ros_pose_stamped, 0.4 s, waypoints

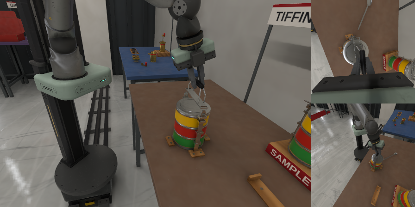R 680 14 240, 22 28 -94, 73 60 34, 15. Base. Camera 804 -472 428, -43 76 -48, 86 51 4
pose: {position: {x: 0.6797, y: 0.0145, z: 0.2403}, orientation: {x: 0.414, y: 0.893, z: 0.174, w: 0.040}}
gripper: {position: 0.0148}
base: {forward: 0.0000, left: 0.0000, turn_left: 0.000}

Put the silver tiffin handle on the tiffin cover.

pose: {position: {x: 0.6758, y: 0.0225, z: 0.2394}, orientation: {x: 0.377, y: 0.908, z: 0.179, w: 0.029}}
gripper: {position: 0.0000}
